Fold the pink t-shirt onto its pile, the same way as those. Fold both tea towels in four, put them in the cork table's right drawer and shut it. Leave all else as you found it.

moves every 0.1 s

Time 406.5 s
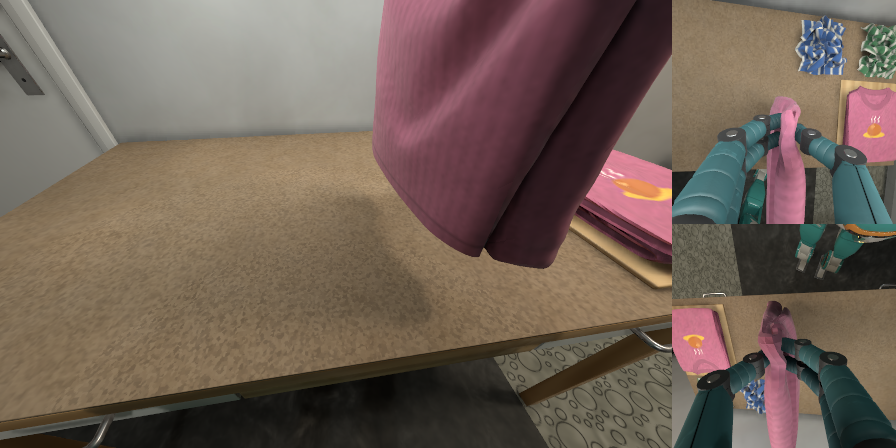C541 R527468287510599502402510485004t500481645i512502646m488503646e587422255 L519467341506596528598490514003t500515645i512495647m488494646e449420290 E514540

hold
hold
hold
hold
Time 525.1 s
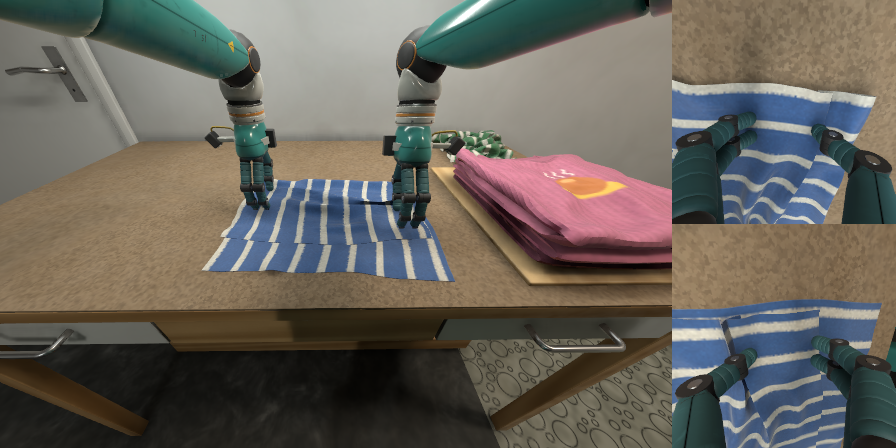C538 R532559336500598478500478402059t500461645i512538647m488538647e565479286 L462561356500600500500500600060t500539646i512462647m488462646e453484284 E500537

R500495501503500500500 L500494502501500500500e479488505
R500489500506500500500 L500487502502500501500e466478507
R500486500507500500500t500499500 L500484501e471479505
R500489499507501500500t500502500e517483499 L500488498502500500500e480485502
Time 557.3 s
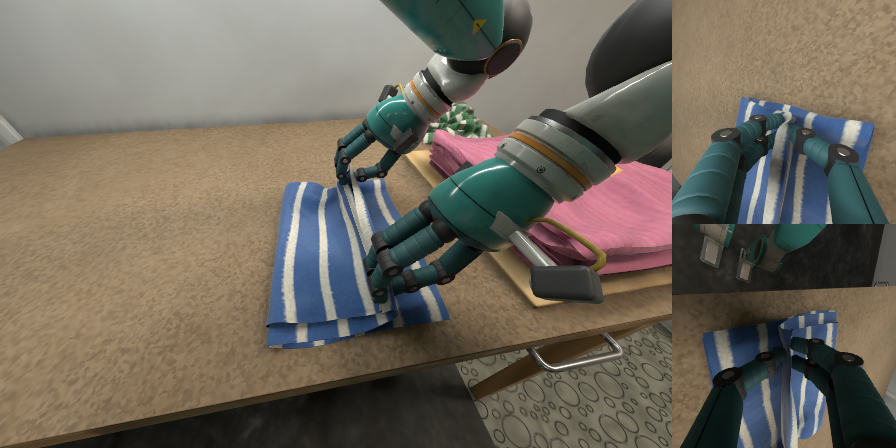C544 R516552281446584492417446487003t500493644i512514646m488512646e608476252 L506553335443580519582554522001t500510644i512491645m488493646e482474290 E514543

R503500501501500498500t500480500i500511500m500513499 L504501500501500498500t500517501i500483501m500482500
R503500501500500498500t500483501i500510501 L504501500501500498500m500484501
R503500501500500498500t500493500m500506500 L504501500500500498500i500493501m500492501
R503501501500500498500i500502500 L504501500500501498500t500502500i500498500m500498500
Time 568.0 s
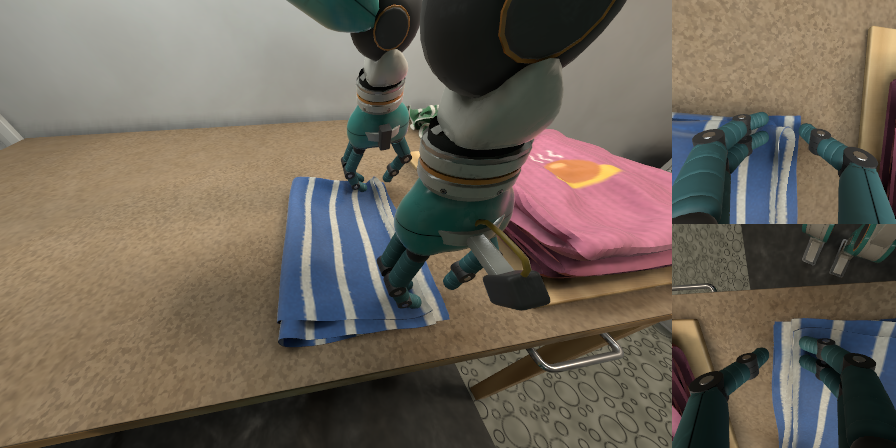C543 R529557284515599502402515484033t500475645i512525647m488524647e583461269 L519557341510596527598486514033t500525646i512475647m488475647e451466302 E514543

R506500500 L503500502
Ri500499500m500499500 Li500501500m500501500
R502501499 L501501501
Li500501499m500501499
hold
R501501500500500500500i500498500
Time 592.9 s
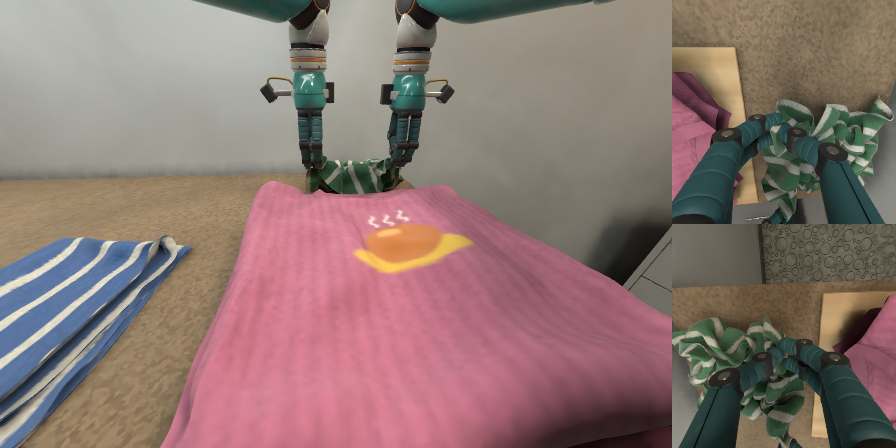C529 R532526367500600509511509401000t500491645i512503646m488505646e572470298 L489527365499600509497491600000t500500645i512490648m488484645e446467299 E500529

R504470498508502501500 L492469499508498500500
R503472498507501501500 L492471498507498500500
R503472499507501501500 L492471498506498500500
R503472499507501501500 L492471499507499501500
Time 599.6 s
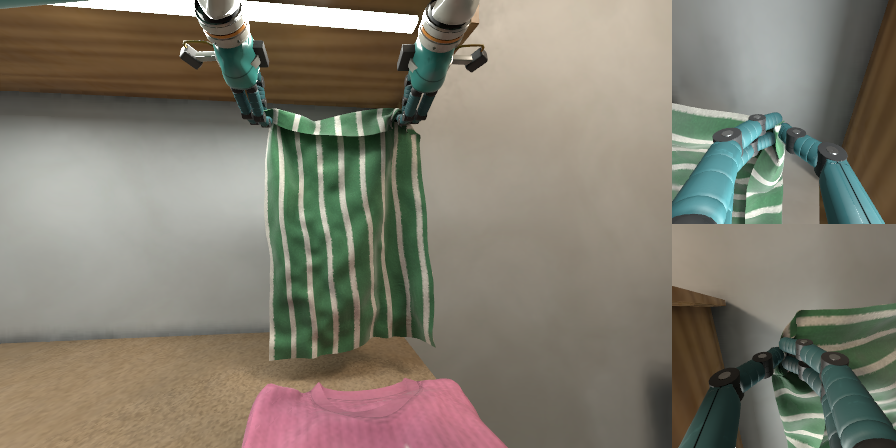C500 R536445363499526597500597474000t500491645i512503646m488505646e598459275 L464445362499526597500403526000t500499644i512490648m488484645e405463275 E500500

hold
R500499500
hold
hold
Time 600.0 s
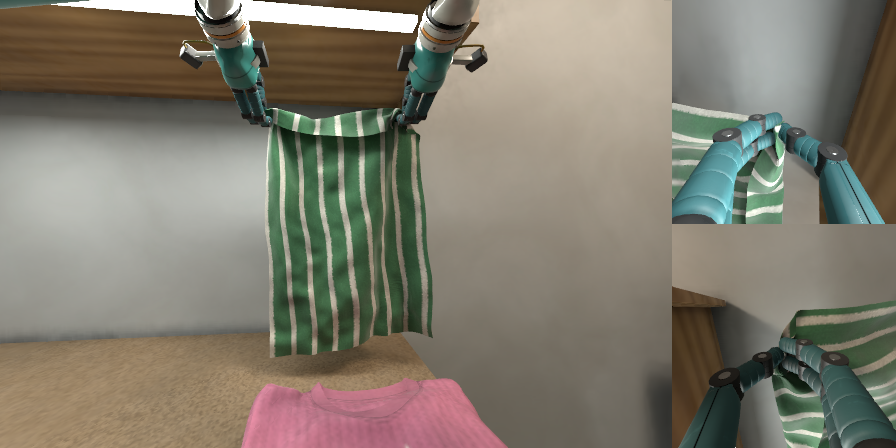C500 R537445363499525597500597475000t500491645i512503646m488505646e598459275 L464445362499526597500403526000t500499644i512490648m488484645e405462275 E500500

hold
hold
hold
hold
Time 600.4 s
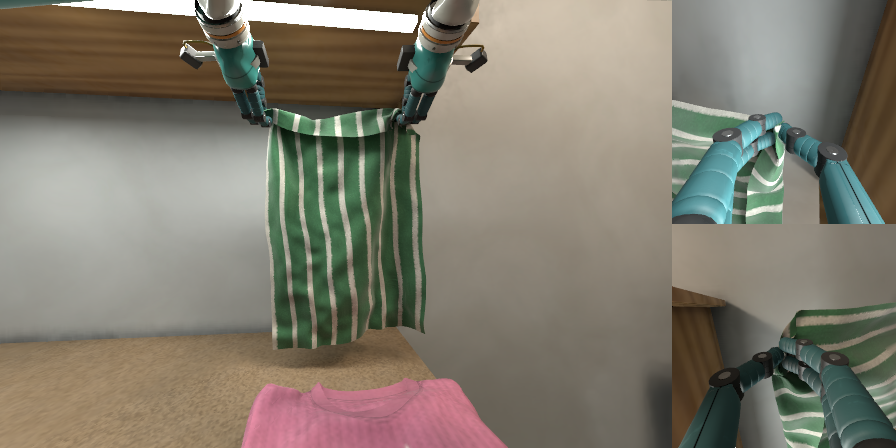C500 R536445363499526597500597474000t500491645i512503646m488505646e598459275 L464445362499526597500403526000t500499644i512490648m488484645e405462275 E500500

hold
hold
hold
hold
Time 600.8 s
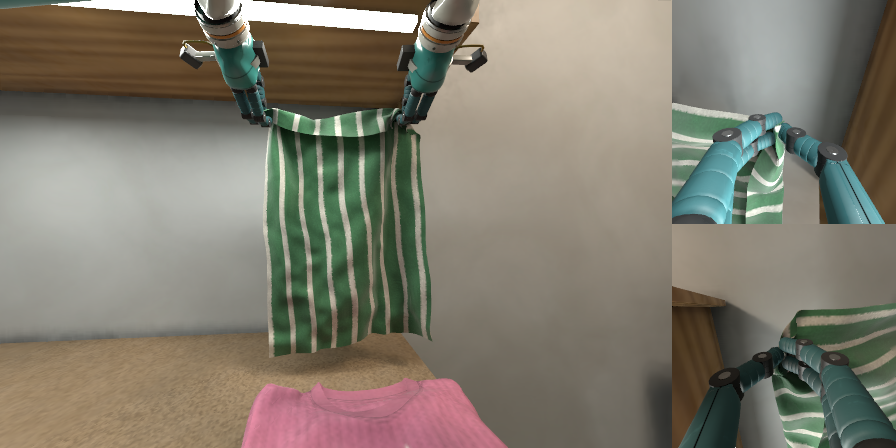C500 R536445363499526597500597474000t500491645i512503646m488505646e598459275 L464445362499526597500403526000t500499644i512490648m488484645e405462275 E500500

hold
hold
hold
hold
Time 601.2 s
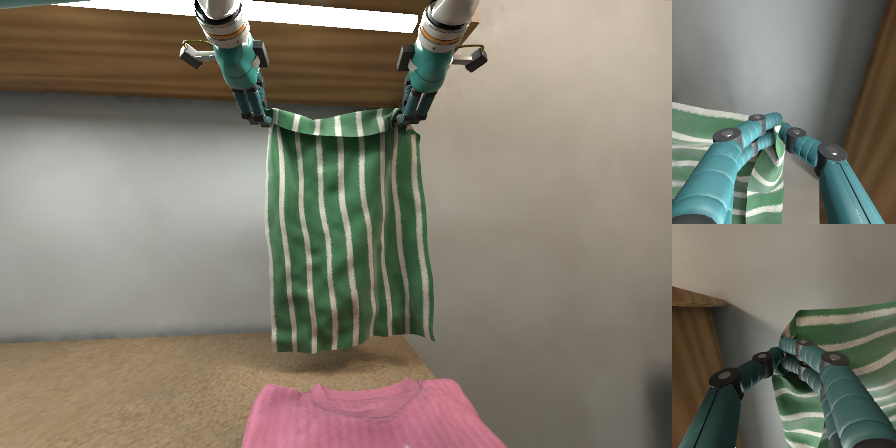C500 R536445363499526597500597474000t500491645i512503646m488505646e598459275 L464445362499526597500403526000t500499644i512490648m488484645e405462275 E500500

hold
hold
hold
hold
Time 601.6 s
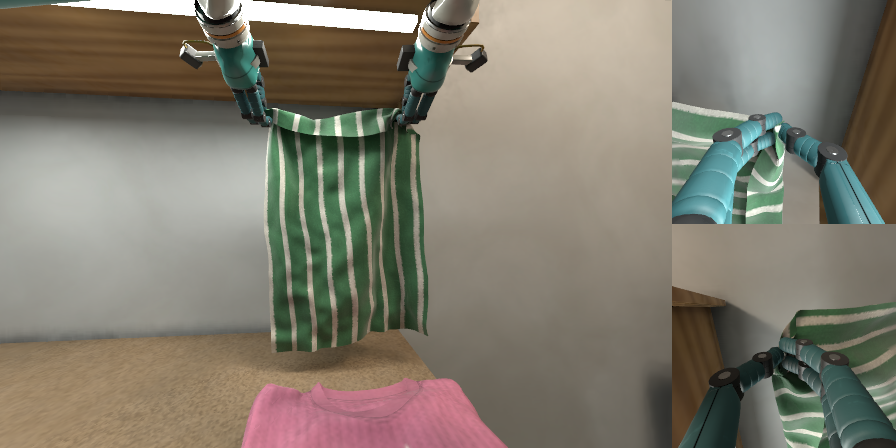C500 R536445363499526597500597474000t500491645i512503646m488505646e598459275 L464445362499526597500403526000t500499644i512490648m488484645e405462275 E500500

hold
hold
hold
hold
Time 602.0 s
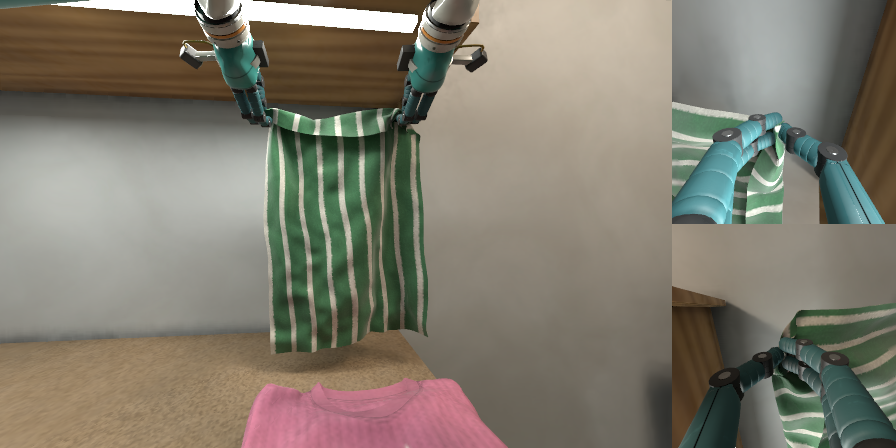C500 R536445363499526597500597474000t500491645i512503646m488505646e598459275 L464445362499526597500403526000t500499644i512490648m488484645e405462275 E500500

hold
hold
hold
hold
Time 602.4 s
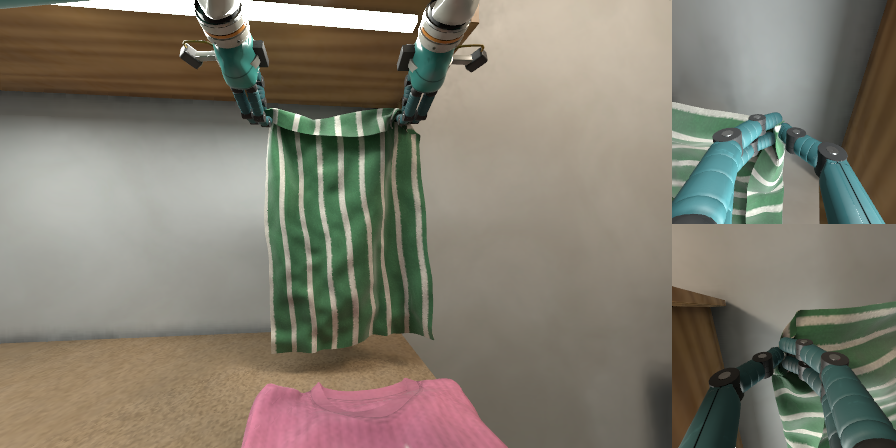C500 R536445363499526597500597474000t500491645i512503646m488505646e598459275 L464445362499526597500403526000t500499644i512490648m488484645e405462275 E500500

hold
hold
B500502500
B500505501
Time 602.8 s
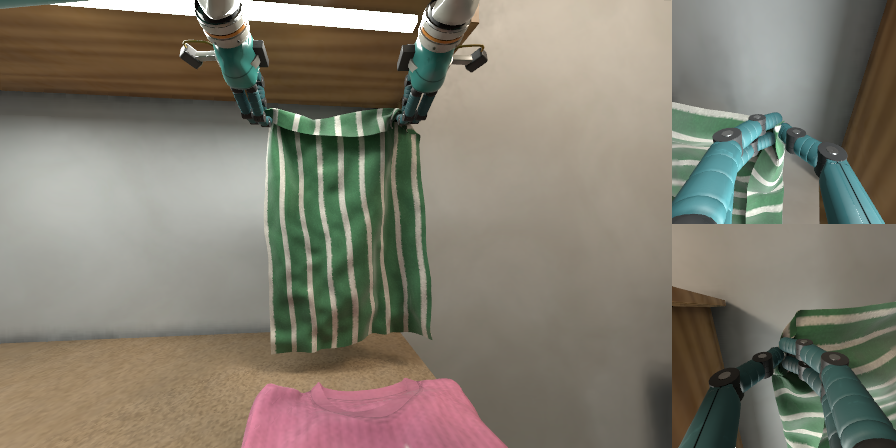C500 R537445363499526597500597474000t500491645i512503646m488505646e598459275 L464445362499526597500403526000t500499644i512490648m488484645e405462275 E500500

B499509501
B498513502
B498517502
B498521502
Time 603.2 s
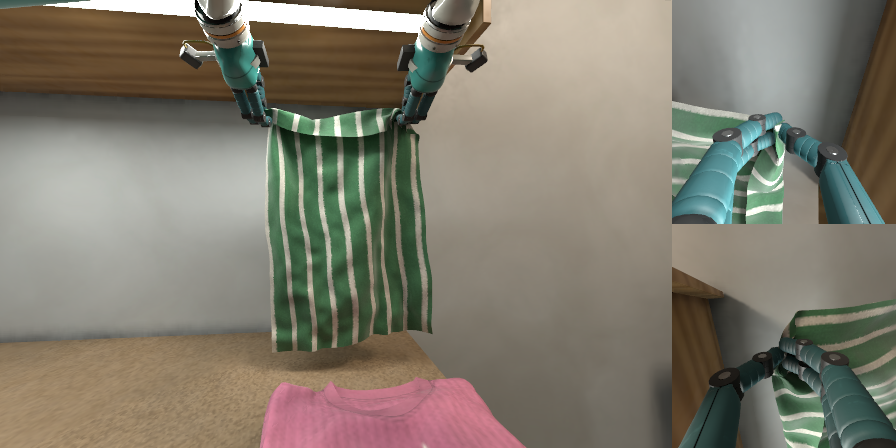C500 R536445363499525597500597475000t500491645i512503646m488505646e598459275 L464445362499526597500403526000t500499644i512490648m488484645e405462275 E500500

B498524503
R499500500 B498527504
B498529504
B497531504
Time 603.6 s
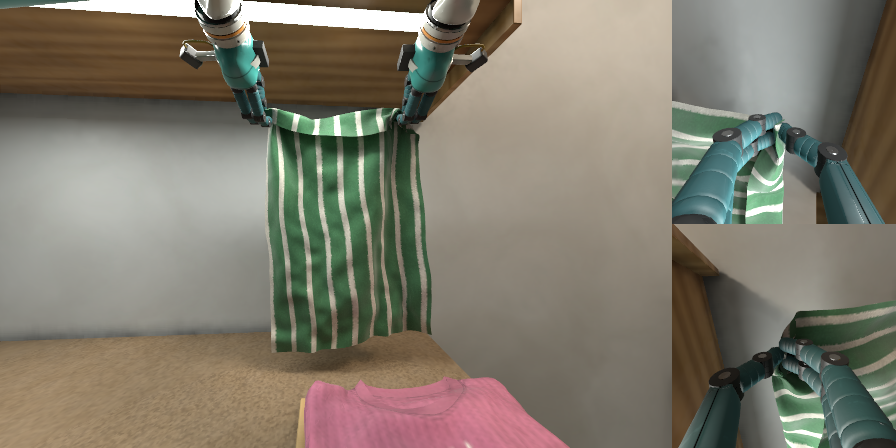C500 R537445363499526597500597474000t500491645i512503646m488505646e598459275 L464445362499526597500403526000t500499644i512490648m488484645e405462275 E500500

B497533504
B497535504
B496537504
B496538505
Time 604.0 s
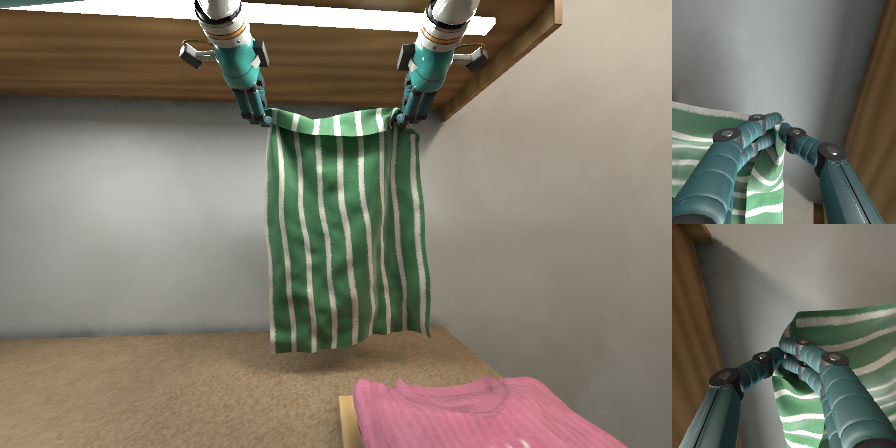C500 R537445363499526597500597474000t500491645i512503646m488505646e598459275 L464445362499526597500403526000t500499644i512490648m488484645e405462275 E500500

B497538505
B497537505
B496537504
B496536504
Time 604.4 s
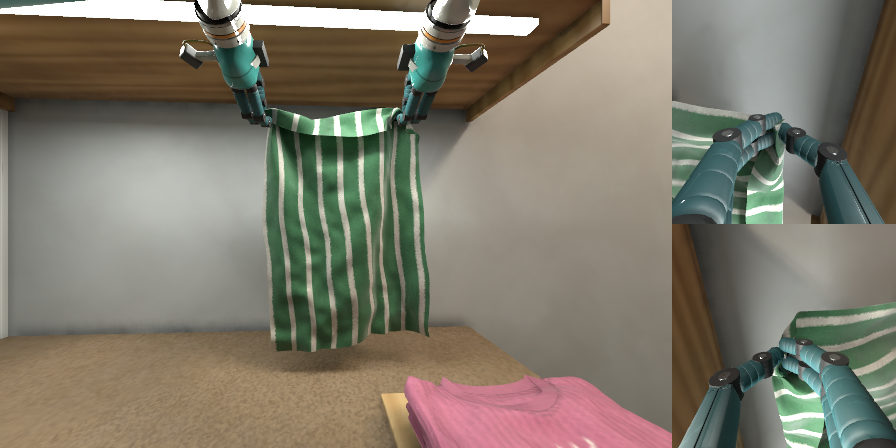C500 R537445363499526597500597474000t500491645i512503646m488505646e598459275 L464445362499526597500403526000t500499644i512490648m488484645e405462275 E500500

B497535504
B497533504
B497531504
B498528504
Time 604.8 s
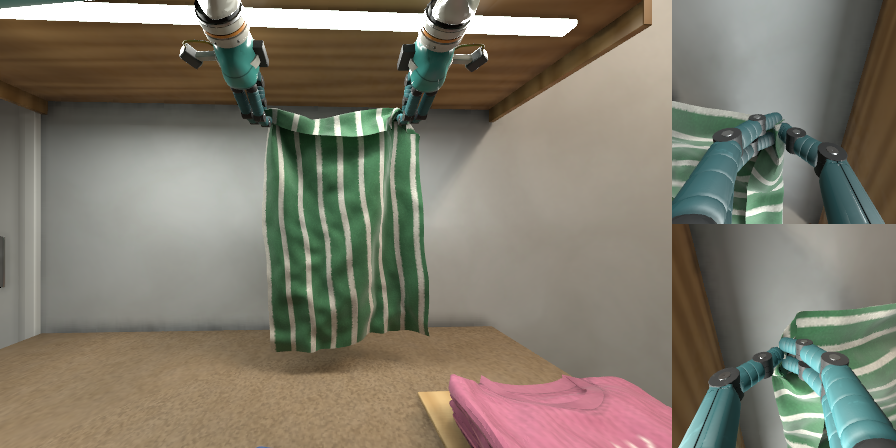C500 R536445363499526597500597474000t500491645i512503646m488505646e598459275 L464445362499526597500403526000t500499644i512490648m488484645e405462275 E500500

B498526504
B498523503
B498519502
B498516502
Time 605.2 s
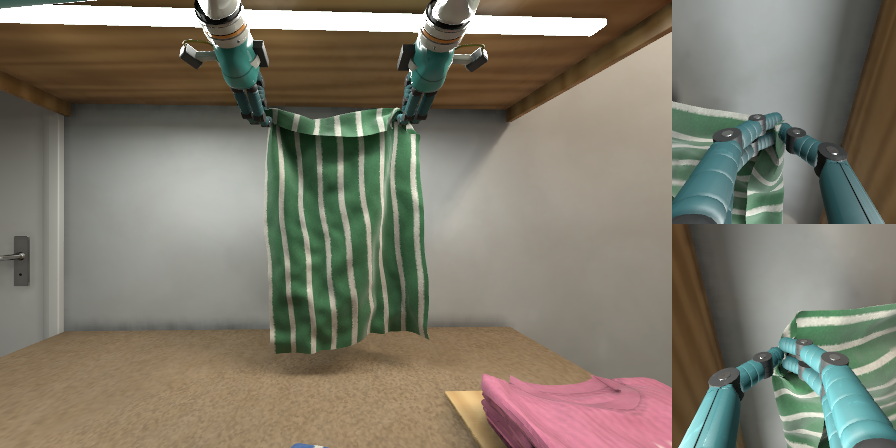C500 R536445363499526597500597474000t500491645i512503646m488505646e598459275 L464445362499526597500403526000t500499644i512490648m488484645e405462275 E500500

B499512502
B499508501
B500504500
B500502500
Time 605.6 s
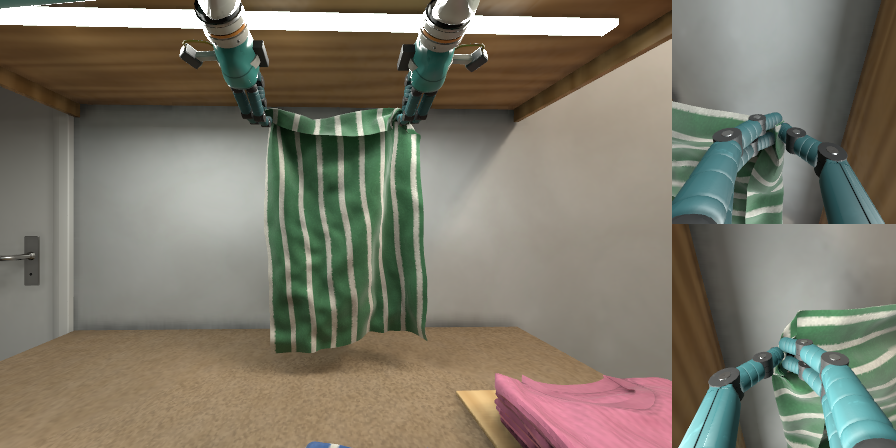C500 R536445363499526597500597474000t500491645i512503646m488505646e598459275 L464445362499526597500403526000t500499644i512490648m488484645e405462275 E500500

B498503500
B496507500
B494512500
B492515500
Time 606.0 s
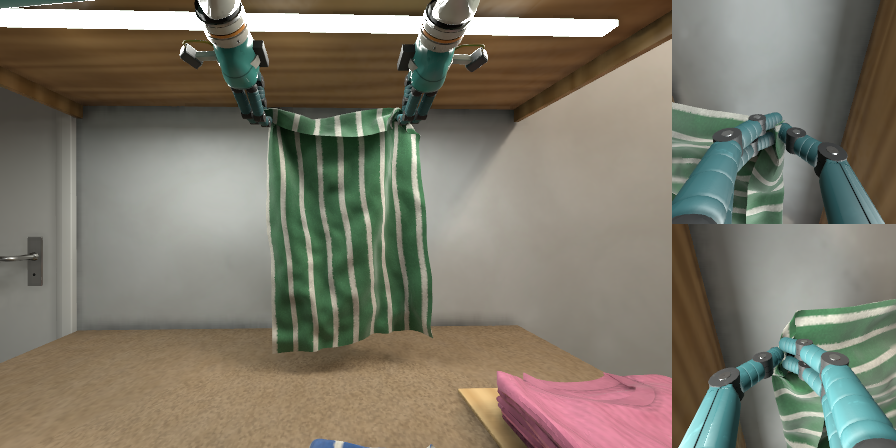C500 R537445363499526597500597474000t500491645i512503646m488505646e598459275 L464445362499526597500403526000t500499644i512490648m488484645e404462275 E500500

B490519500
B489522500
B487525500
B485527500
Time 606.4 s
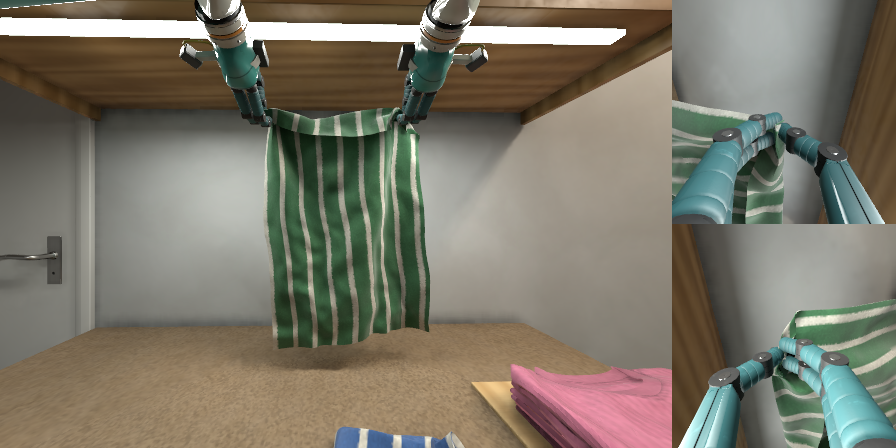C500 R537445363499526597500597474000t500491645i512503646m488505646e598459275 L464445362499526597500403526000t500499644i512490648m488484645e405462275 E500500

B484530500
B483532500
B482534500
B481536500
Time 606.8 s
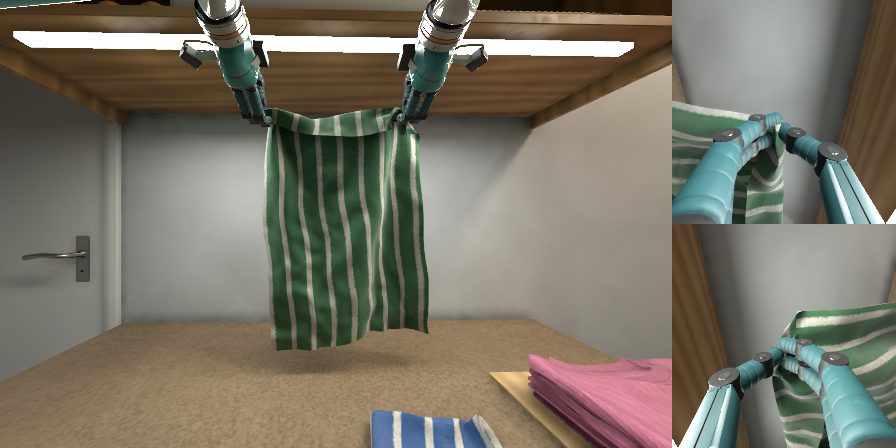C500 R537445363499526597500597474000t500491645i512503646m488505646e598459275 L464445362499526597500403526000t500499644i512490648m488484645e405462275 E500500

B481537500
B481537500
B480537500
B480538500
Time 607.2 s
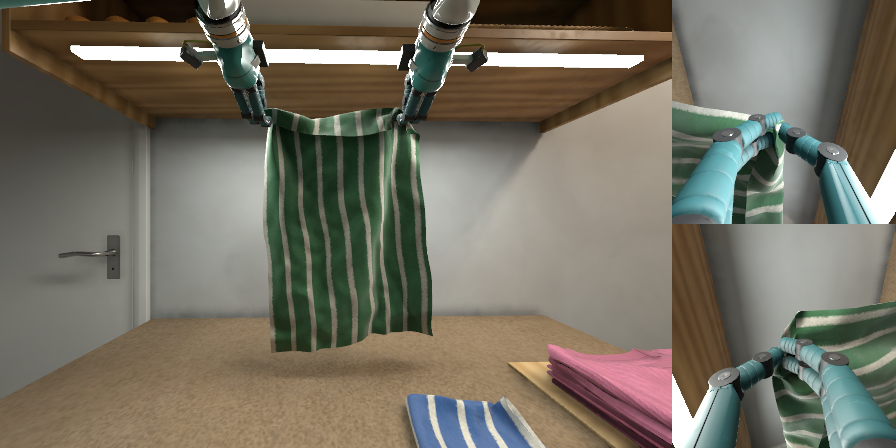C500 R537445363499526597500597474000t500491645i512503646m488505646e598459275 L464445362499526597500403526000t500499644i512490648m488484645e405462275 E500500

B480538501
B480537501
B481535500
B482534500
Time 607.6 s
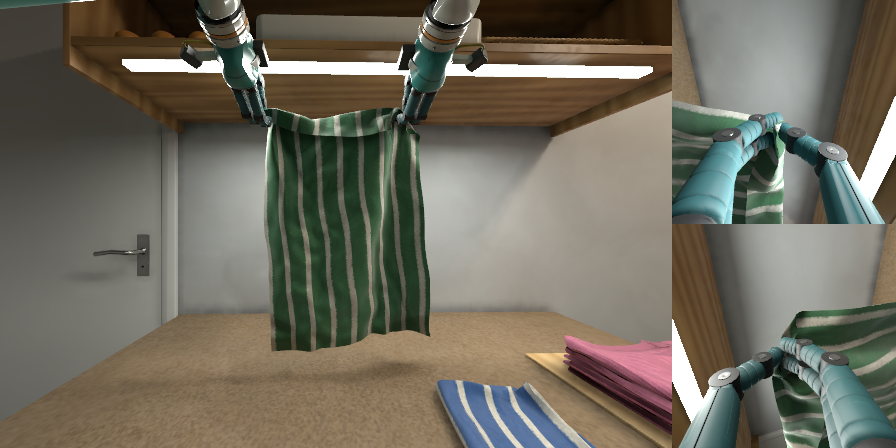C500 R536445363499525597500597475000t500491645i512503646m488505646e598459275 L464445362499526597500403526000t500499644i512490648m488484645e405462275 E500500

B484532500
B485529500
B486527500
B487525500
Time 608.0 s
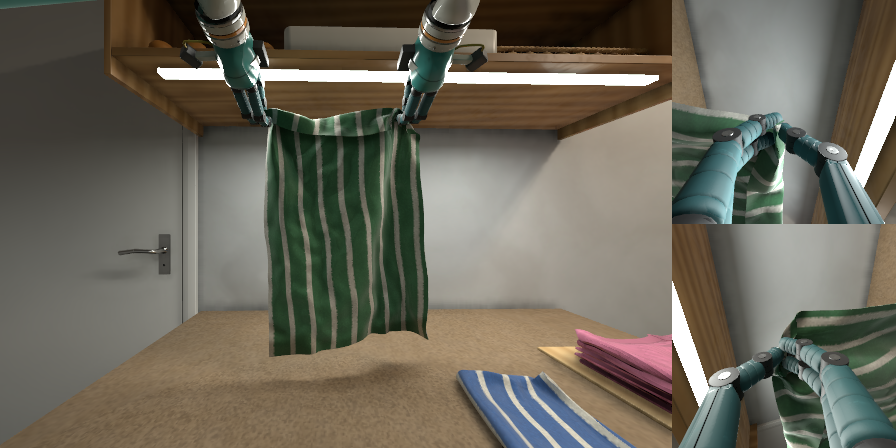C500 R536445363499526597500597474000t500491645i512503646m488505646e598459275 L464445362499526597500403526000t500499644i512490648m488484645e405462275 E500500

B488521500
B490518500
B492515500
B495511500
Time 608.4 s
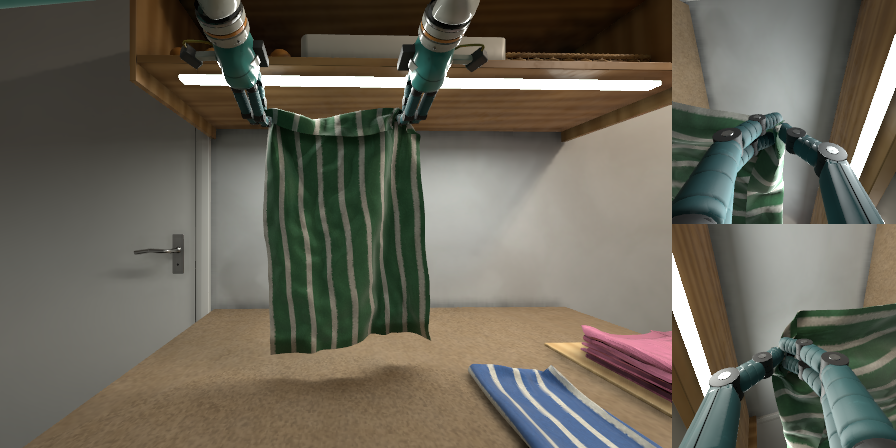C500 R536445363499525597500597475000t500491645i512503646m488505646e598459275 L464445362499526597500403526000t500499644i512490648m488484645e405463275 E500500

B497507500
hold
hold
hold
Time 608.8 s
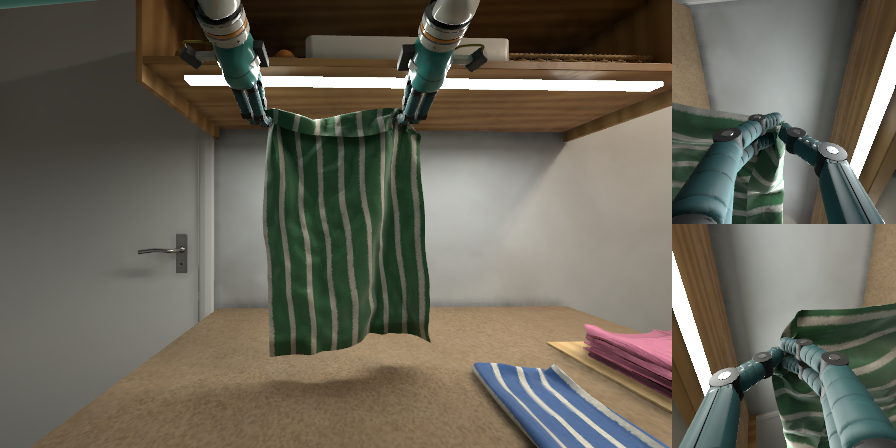C500 R537445363499526597500597474000t500491645i512503646m488505646e598459275 L464445362499526597500403526000t500499644i512490648m488484645e405462275 E500500

hold
hold
hold
hold
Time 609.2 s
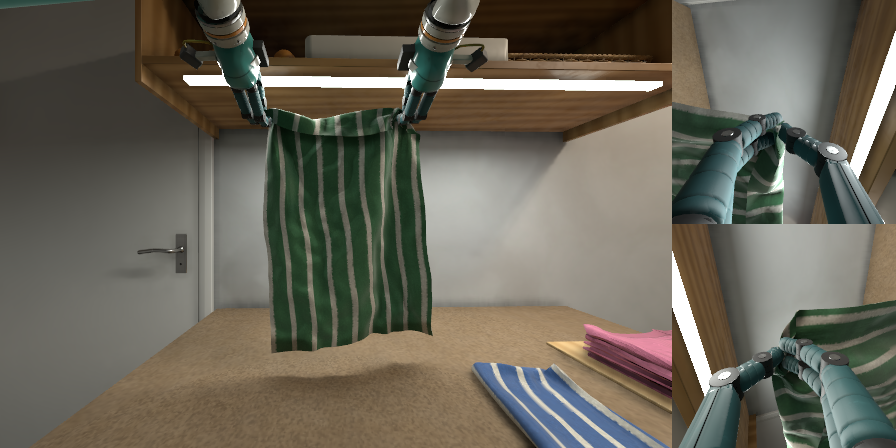C500 R536445363499525597500597475000t500491645i512503646m488505646e598459275 L464445362499526597500403526000t500499644i512490648m488484645e405462275 E500500

hold
hold
hold
hold
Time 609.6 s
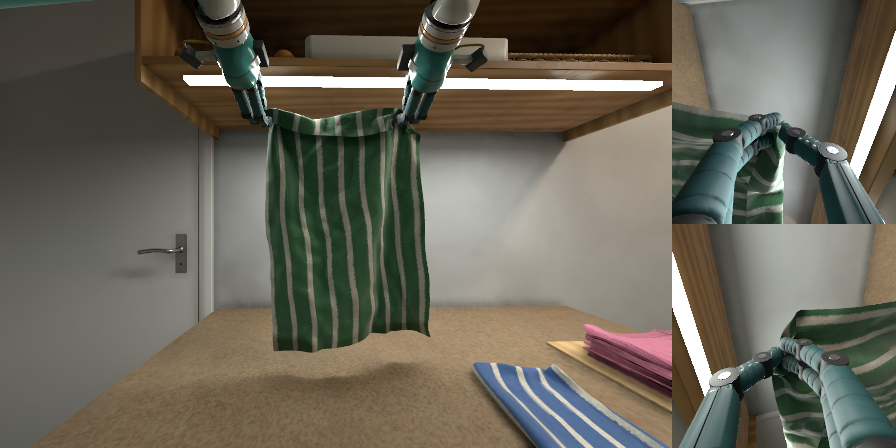C500 R537445363499526597500597474000t500491645i512503646m488505646e598459275 L464445362499526597500403526000t500499644i512490648m488484645e405462275 E500500

hold
hold
hold
hold
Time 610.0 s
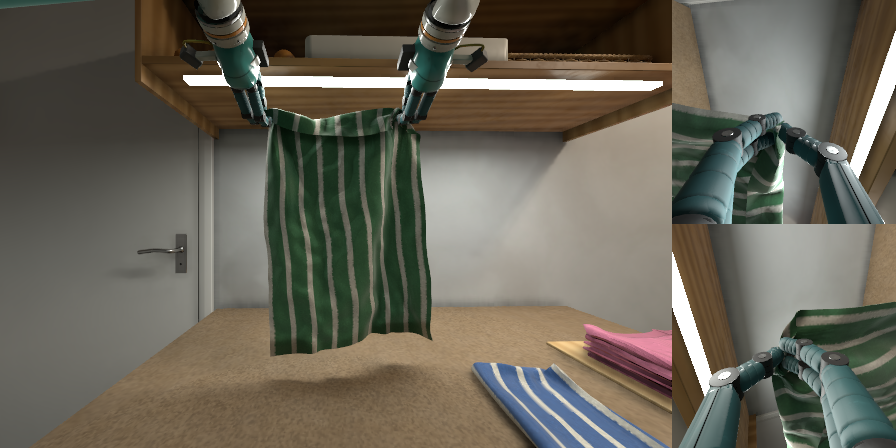C500 R537445363499526597500597474000t500491645i512503646m488505646e598459275 L464445362499526597500403526000t500499644i512490648m488484645e405462275 E500500

hold
hold
hold
hold
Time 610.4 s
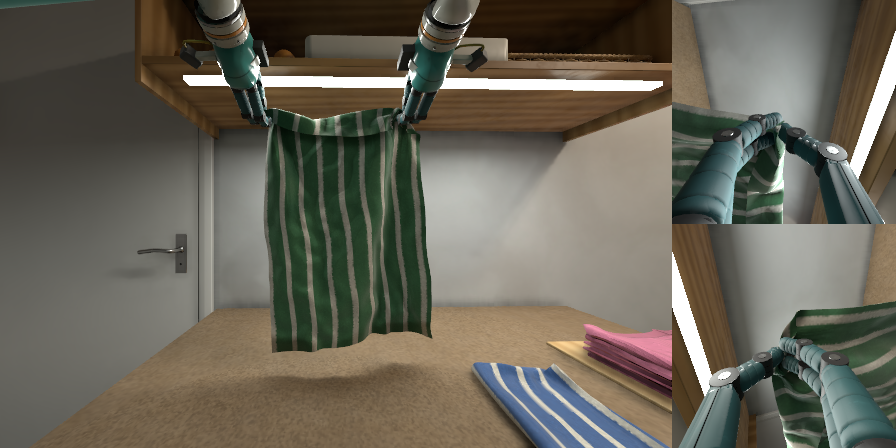C500 R537445363499526597500597474000t500491645i512503646m488505646e598459275 L464445362499526597500403526000t500499644i512490648m488484645e405462275 E500500

hold
hold
hold
hold
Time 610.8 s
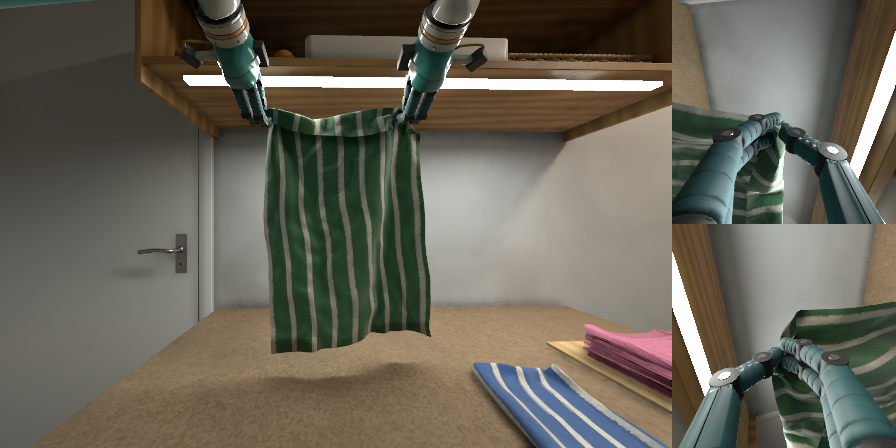C500 R537445363499526597500597474000t500491645i512503646m488505646e598459275 L464445362499526597500403526000t500499644i512490648m488484645e405462275 E500500

hold
hold
hold
hold
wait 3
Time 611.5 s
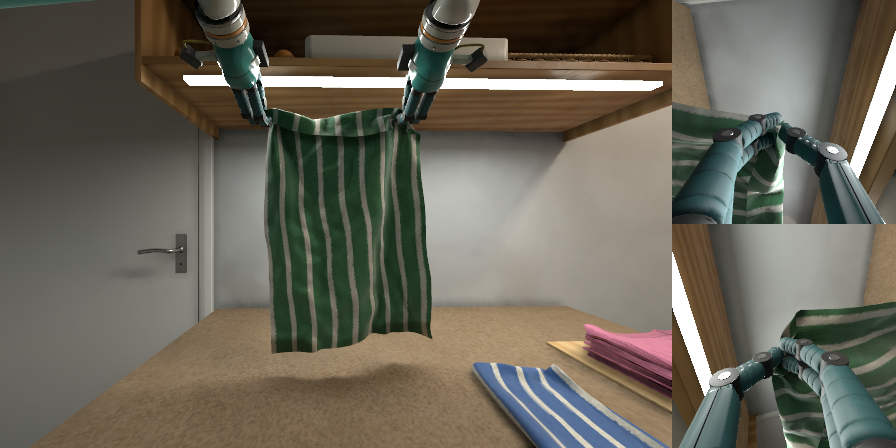C500 R537445363499526597500597474000t500491645i512503646m488505646e598459275 L464445362499526597500403526000t500499644i512490648m488484645e405462275 E500500

R501498485496500500500 L500498485496500500500
R501498470491500500500 L501496471491500500500
R501497464489500500500 L501495464489500500500
R501501466488500500500 L501498465488500500500
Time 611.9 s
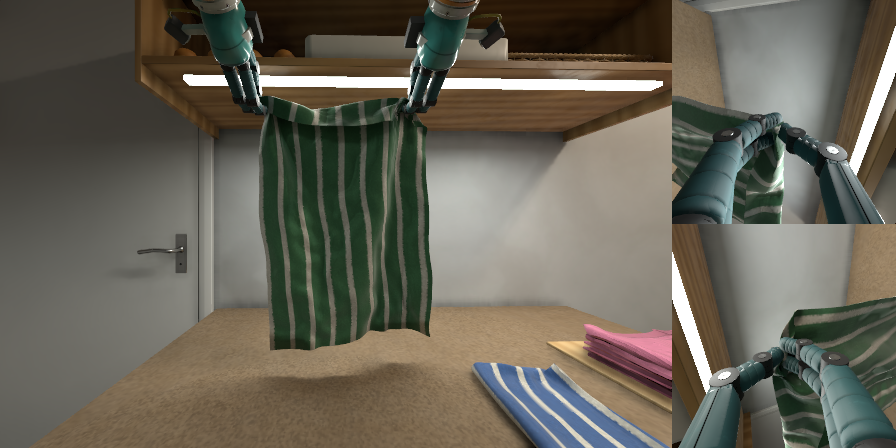C500 R537445352499536593500593464000t500491645i512503646m488505646e600456273 L464444352499536593500407536000t500499644i512490648m488484645e404459274 E500500

R501501468489500500500 L501500468488500500500
R500501468489500500500 L501499468489501500500
R501500467488500500500 L500499467489501500500
R500500466488500500500 L500498467489500500500e499482492
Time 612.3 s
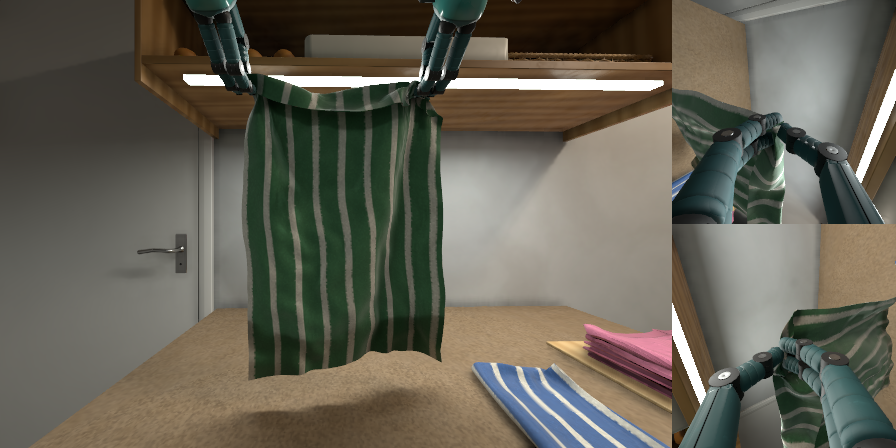C500 R537445337499551586500586449000t500491645i512503646m488505646e601451270 L464444337500551586500414551000t500499644i512490648m488484645e403454272 E500500

R500501467489501500500 L501498467489500500500e496475487
R500500467489501500500e501485492 L501498467489500500500e495472484
R500501467488500500500e504478486 L500500467488500500500e495474483
R501500466488500500500e505475482 L500498466488500500500e496474481
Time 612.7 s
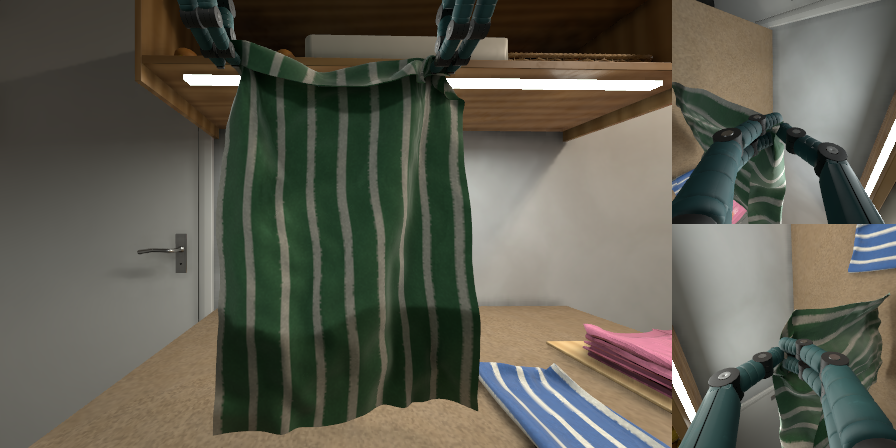C500 R538446322500565576500576435000t500491645i512503646m488505646e602444266 L465443322500565576500424565000t500499644i512490648m488484645e401442265 E500500

R500501465488500500500e504476481 L500499465488500500500e497475481
R500501464488500500500e504476480 L500499464487500500500e497476480
R500501463487500500500e504478480 L500501463487500500500e497478480
R500501463487500500500e503480480 L500501463487500500500e496480480
